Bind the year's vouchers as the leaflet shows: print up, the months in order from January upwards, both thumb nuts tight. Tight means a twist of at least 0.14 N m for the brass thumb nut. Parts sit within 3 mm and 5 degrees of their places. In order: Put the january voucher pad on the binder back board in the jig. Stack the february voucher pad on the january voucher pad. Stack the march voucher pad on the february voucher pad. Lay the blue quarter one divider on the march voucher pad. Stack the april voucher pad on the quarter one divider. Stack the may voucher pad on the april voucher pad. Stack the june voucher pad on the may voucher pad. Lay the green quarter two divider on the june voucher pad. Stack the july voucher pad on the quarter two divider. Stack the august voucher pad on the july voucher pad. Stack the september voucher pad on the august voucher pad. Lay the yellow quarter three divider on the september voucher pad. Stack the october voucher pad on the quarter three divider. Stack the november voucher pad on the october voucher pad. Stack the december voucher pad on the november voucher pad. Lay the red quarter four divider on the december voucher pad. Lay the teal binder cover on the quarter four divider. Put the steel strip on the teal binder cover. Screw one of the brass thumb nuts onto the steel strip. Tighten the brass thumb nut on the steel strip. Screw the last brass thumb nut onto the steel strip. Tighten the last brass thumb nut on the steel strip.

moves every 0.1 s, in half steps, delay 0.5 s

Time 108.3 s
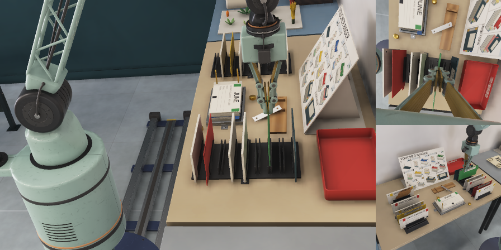C534 R532693552501600500599499486001e445528553

R484510584512568520500
R481510590515570519500
R482508591519572518500
R482508591522572515500
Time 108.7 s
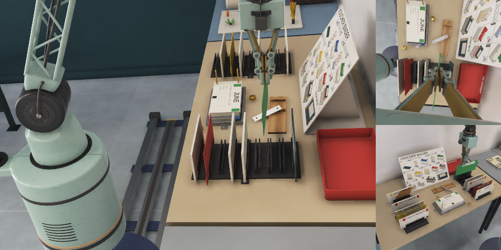C534 R532677562499600500598501478001e437525557

R482508591524572512500
R482508591526572511500
R484508590528574508500
R482508588528572505500
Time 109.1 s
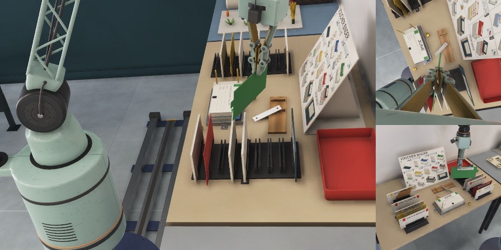C534 R529678579488599508577515438001e442527561

R485518580530564501500
R489534570531554499500
R494558550532534498500
R497578533532516498500
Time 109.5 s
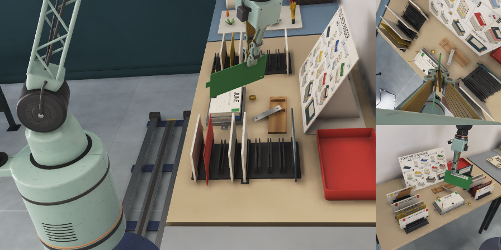C534 R525680597488595527536530412001e442527563

R502580518528506496500
R505568513521504498500
R503552511513502498500
R502544510
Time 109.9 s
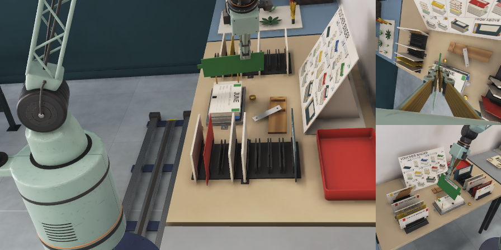C534 R522683614503588547495547412001e437525563

R499528507
hold
hold
hold
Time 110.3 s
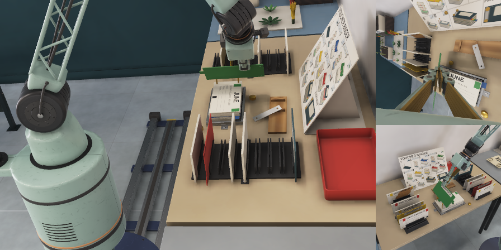C534 R522698619509578562489563423001e452533561

R501498499500500500540
R501498496500500500540
R501498499497500500540
R500502503494500500540
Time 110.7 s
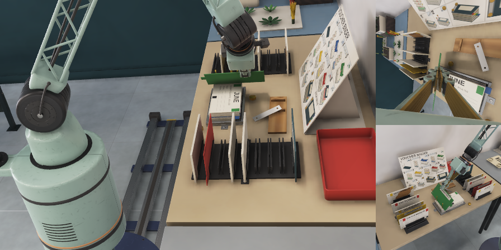C534 R522704621509576564489565424001e458536562

R499508507490500502540
R500516508483500503540
R500528511475500503540
R500536514468500505540
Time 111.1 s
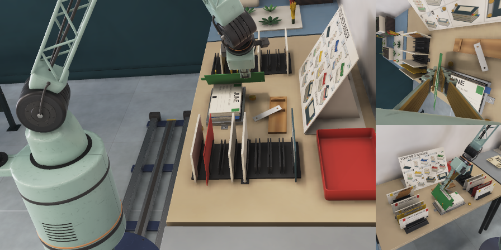C534 R522704621509577564489564424017e457536562

R502542518465500505540
R505544521463500504527
R506540520465500502500
R509530511468500502500
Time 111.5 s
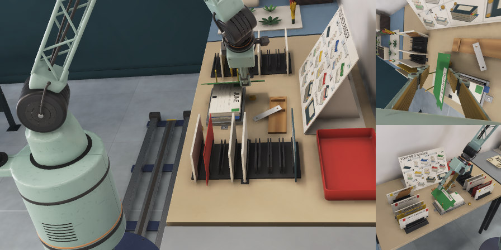C534 R522706621508581559489559420071e456536565

R510520504468498502500
R510518498469498504500
R517520497466498504500
R524520492466498504500
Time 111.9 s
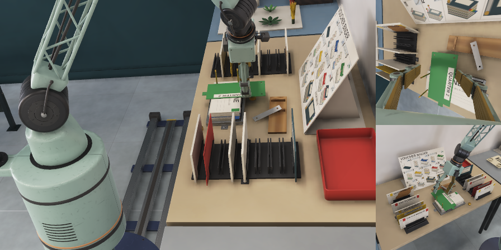C534 R523714625504592539487539409126e457537576

R520512494473498502500
R510506496483500500500
R504502498491500497500
hold
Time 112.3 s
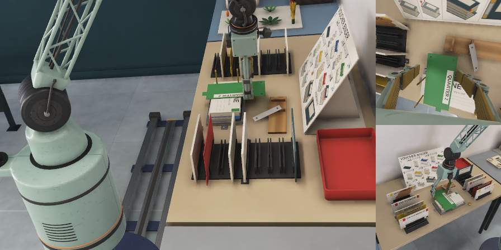C534 R525719626502598519488519403126e458540586

hold
hold
R500500500500500500466
hold
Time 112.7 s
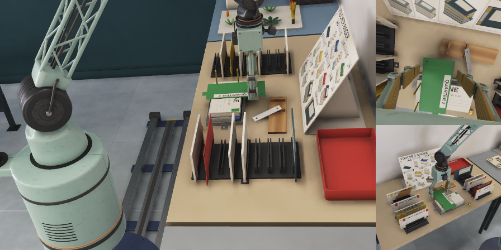C534 R528721625499600501488501401126e461545594

hold
hold
hold
hold
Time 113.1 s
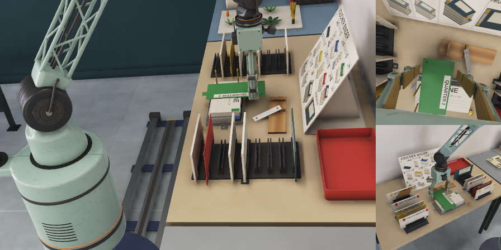C534 R529722625500600500488500401126e461545595

R499494499500498500500
R498476496500494500500
R497452492500488500500
R494426483500476500500
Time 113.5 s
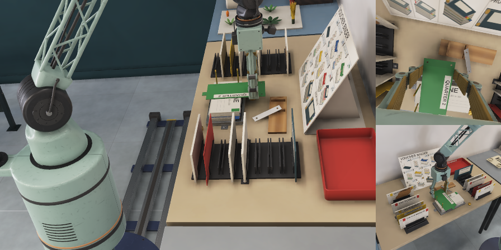C534 R529721625500600500488500401104e461545595

R487418482499460501500
R474440489500444503500
R463472504499430501500
R456496511499422501500
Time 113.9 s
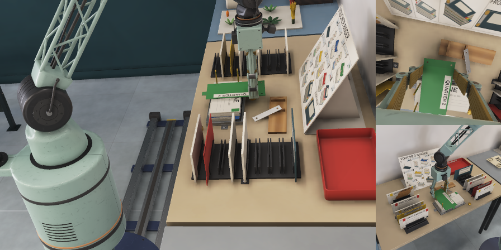C534 R529720625500600500490500400103e460544594

R449500515499420501500
R449504515499420501500
R449502515500418503500
R452502515500420503500
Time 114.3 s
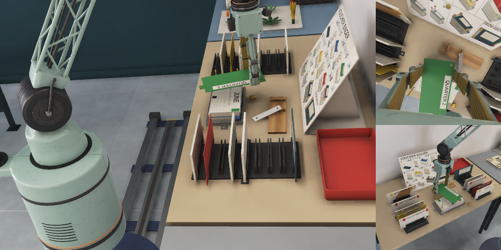C534 R526705622501600501517500402103e450536589

R454502514500426503500
R464502512500440503500
R473500508500456503500
R485500505500472503500
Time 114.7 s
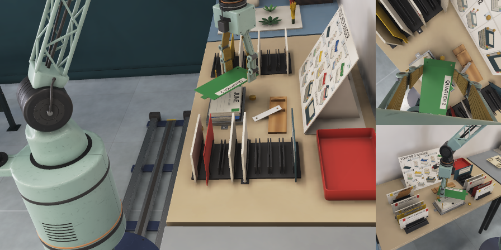C534 R516705625501600500568499427103e444533590

R489500503501482501500
hold
hold
R500500500499500501500
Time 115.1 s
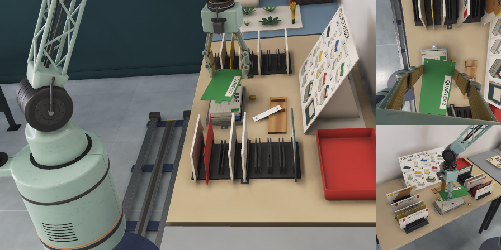C534 R507705627501600500596499471103e439530591

hold
hold
hold
hold
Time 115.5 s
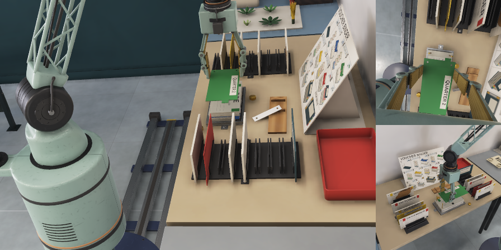C534 R504705628500600500599500486103e438530592

R503500514
R505500530
R507500537
R505500532
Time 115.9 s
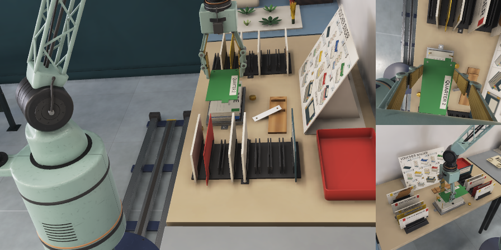C534 R504705628500600500599500486103e438530592

R502508518
R502516507
R501522501
R500528500
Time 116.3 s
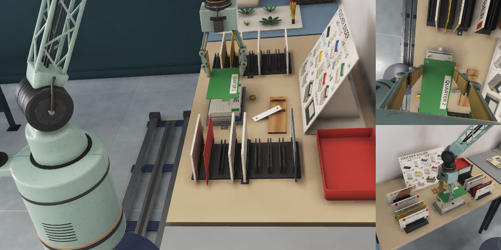C534 R505705632500600500599500486103e439531593

R500544500
R500558500
R500554500
R499538499
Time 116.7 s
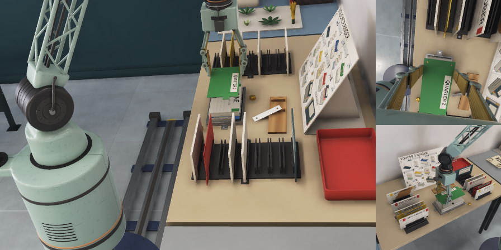C534 R506708635500600499599500486103e440533596

R499518499
hold
R500498500
hold
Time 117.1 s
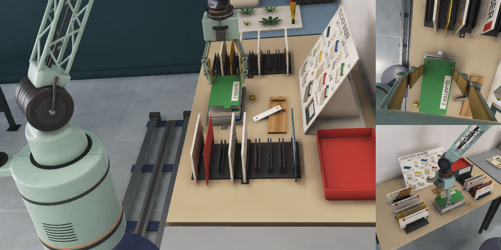C534 R506717636499600500599501486103e446536599

R500496500500500500512
R500478500
R500462500
R500468500
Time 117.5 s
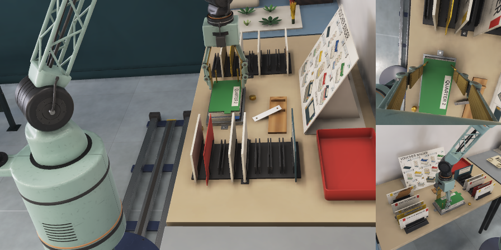C534 R506721635500600500599500486103e449539601

hold
hold
R500500500
hold
hold
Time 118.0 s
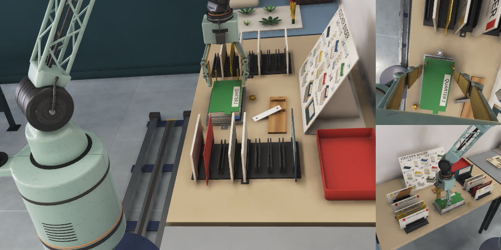C534 R506717635500600500599500486115e446537600

R492490479500500500460
R482480452500500500460
R468466420500500500460
R459460401500500500460
R453452387500500500460
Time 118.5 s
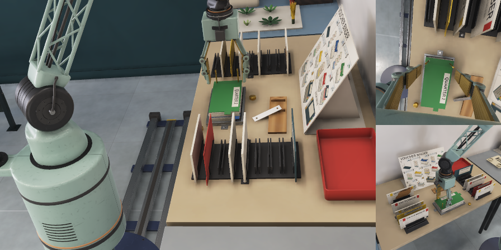C534 R506715635500600500599500486116e445536599

R452450379499500501460
R452456379496500502460
R449462380494500503473
R448472378
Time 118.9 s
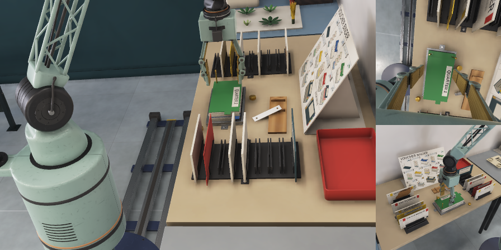C534 R502712627500600500599500486094e441532593

R448484375
R453502381
R462518386
R472534396
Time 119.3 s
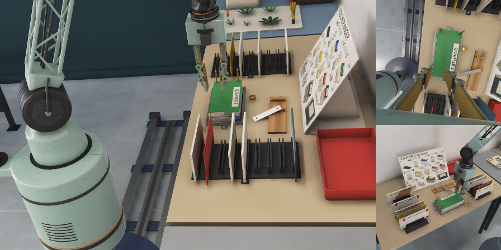C534 R493702603501600502599499486037e427522576

R479542406
R485542425
R489534445
R495518470
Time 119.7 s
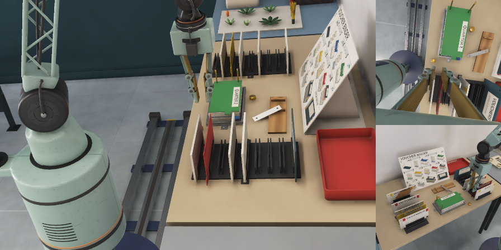C534 R483698578501600503599499486024e416517563

hold
hold
R500500500497500500500
hold
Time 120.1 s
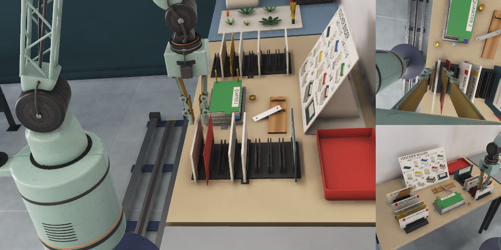C534 R479706559500600503599500486024e421518555

hold
R500502500500500500476
hold
R500500500
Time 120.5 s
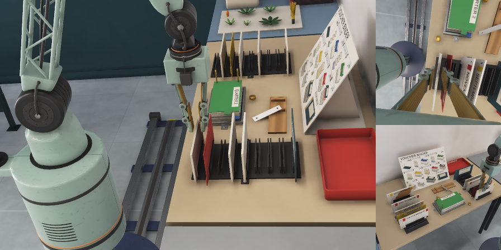C534 R478708555500600501599500486024e423519554

hold
hold
hold
R500496500
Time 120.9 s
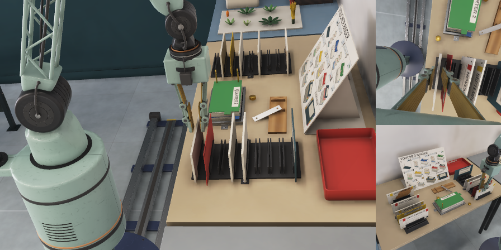C534 R478708555500600500599500486019e423519554

R500476503
R502450507
R508420521500500503500
R518402536500500508500
R532394545502500518500
R546400544505502524500
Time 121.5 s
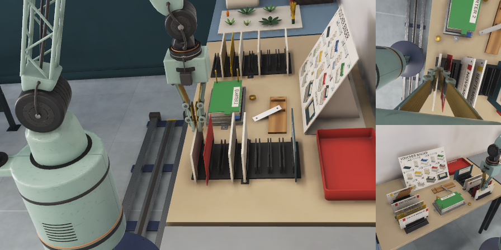C534 R478708555500600500599500486005e423519554

R551426543508510524500
R543454544506520520500
R542482554507538515500
R547500564507556513500
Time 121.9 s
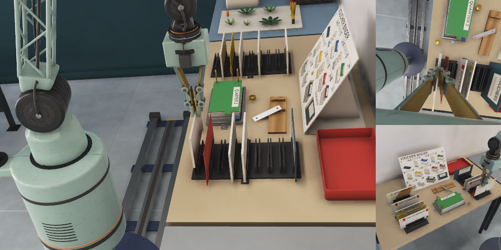C534 R479694559499600500599501486005e409515556

R556508575510568512500
R556510581510572512500
R557508582513574510500
R559510583514574508500
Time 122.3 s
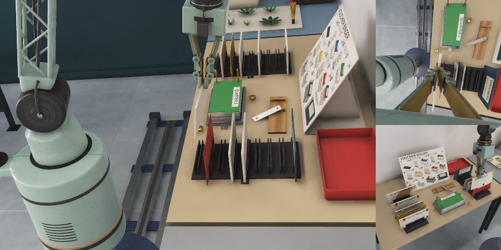C534 R488677568484599502597516479005e413516558

R559508581517576505500
R559508581518576504500
R559506581520576502500
R558508578520574500500
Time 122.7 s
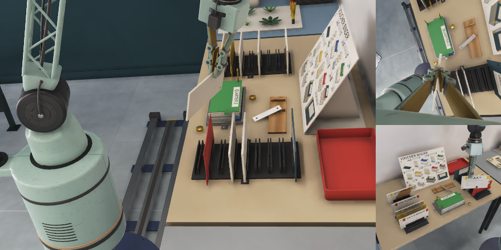C534 R498677583478597514577526441005e426520560

R551518571521566498500
R541532561524554495500
R529556545530536495500
R516576526532518495500
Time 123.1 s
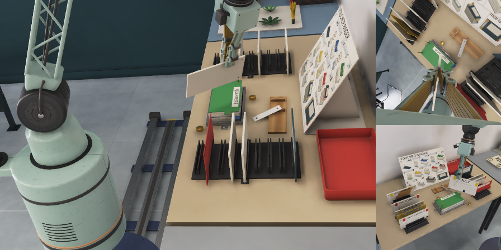C534 R510679600484593532536535414005e434523562

R509578514530508495500
R506566508523504497500
R503552508
R500542508
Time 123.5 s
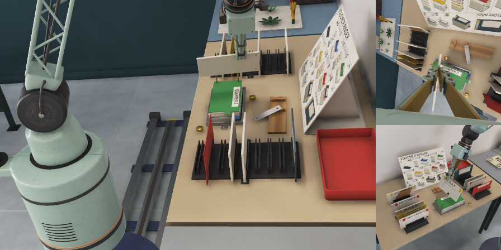C534 R520683615502588547495547412005e436524563

R499524507500500500500
R500510503
hold
hold
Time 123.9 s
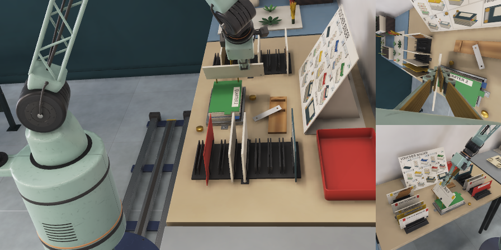C534 R522697619509577563490563423005e451532561

R500500497500500500540
R500500497500500500540
R500500500499500501540
R500502506496500502540
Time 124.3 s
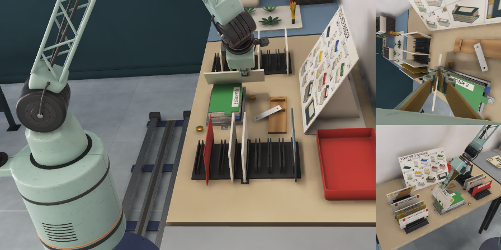C534 R522703621509576564490564424005e457536562

R500508508489500503540
R500516508483500503540
R500528511475500503540
R502538513469500504540
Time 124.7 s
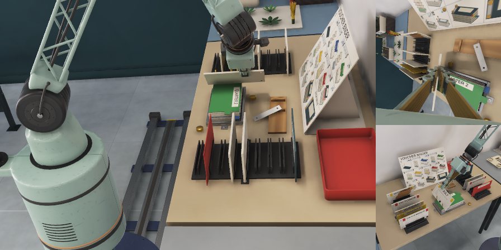C534 R522703620509577564490564424011e457536561

R503542520465500505540
R503542523463500504537
R503538520465500502500
R507530510466500504500
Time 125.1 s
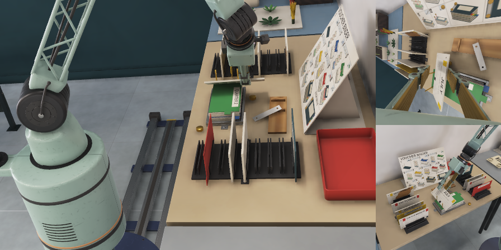C534 R522705622507582557489557419068e456535565

R513522501469500504500
R513518498469498504500
R515518495466496504500
R521520495465496502500
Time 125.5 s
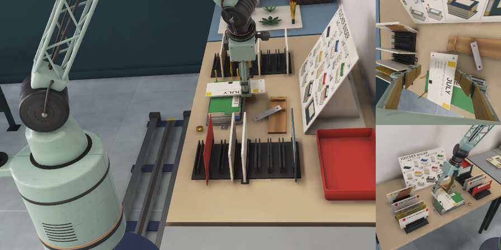C534 R523714626504593537487537408125e456537576

R521514495472498501500
R513506495484500499500
R504502496493500499500
hold
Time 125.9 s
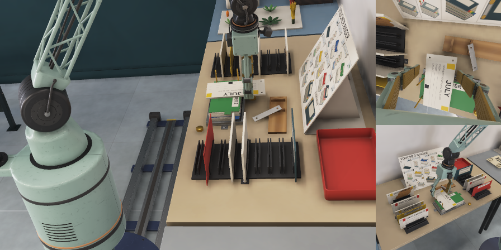C534 R525718626501599516488516402126e458540586

R499500501499500499500
hold
hold
R500500500500500500466
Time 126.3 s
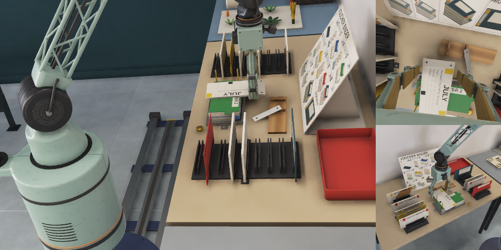C534 R529721625500600501489501401126e461544594

hold
hold
hold
hold
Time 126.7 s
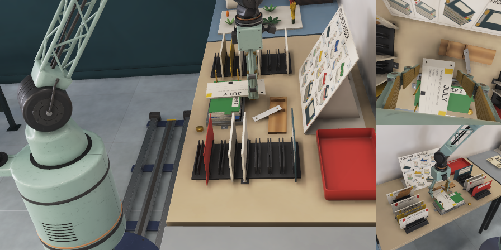C534 R529721625500600500489500401126e461544595

hold
R500496500
R498476496500494500500
R497452492500488500500
R492426482500474500500
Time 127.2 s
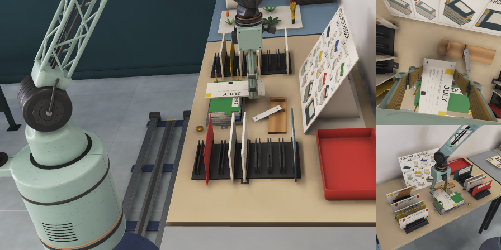C534 R529721625500600500489500401104e461544595

R488422480499460501500
R473442491500442503500
R465474505499430501500
R455496512499422501500
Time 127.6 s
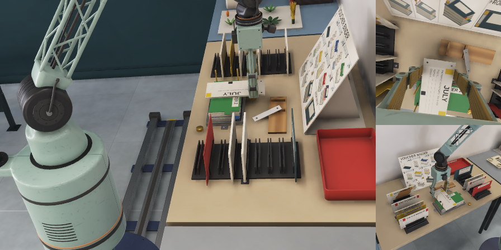C534 R529719625500600500490500400104e460544594

R449500515499420501500
R451502517500420503500
R451502517500422503500
R454502517500422503500
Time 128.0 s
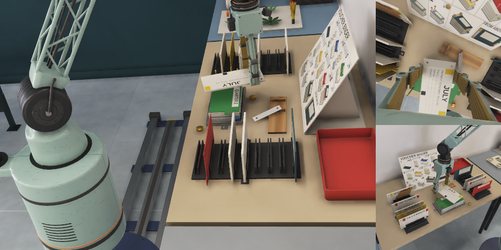C534 R526705622501600501518501402104e450536589

R455502515500426503500
R464502512500440503500
R472500509500458503500
R483500506500472503500
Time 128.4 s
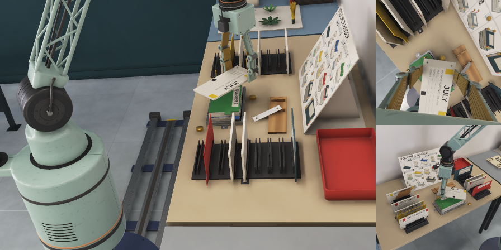C534 R516705625501600500569499428104e444533590

R492498503500482503500
R496500502
hold
hold
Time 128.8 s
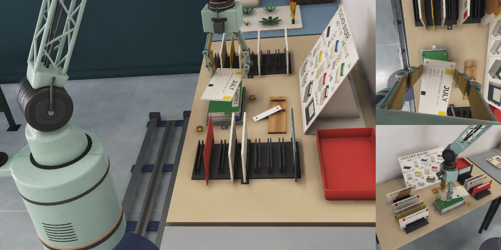C534 R507705628501600500596499472104e439531591

hold
hold
hold
R500500500499498499500
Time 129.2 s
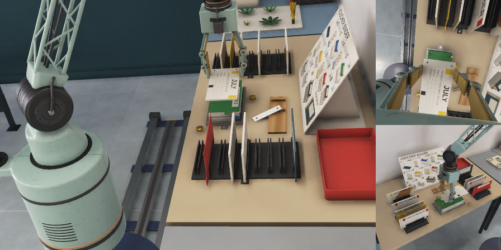C534 R505705629500600500599500486104e438530592

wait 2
R500498503
R502498516
R505500527
R505500532499498501500
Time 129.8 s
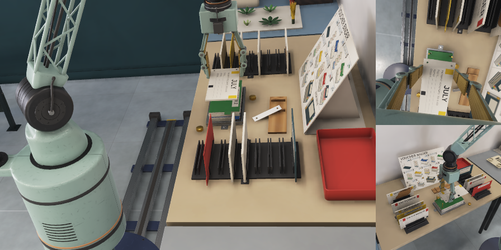C534 R505705629500600500599500486104e438530592

R505502532500496500500
R502508518
R502516507
R500520500
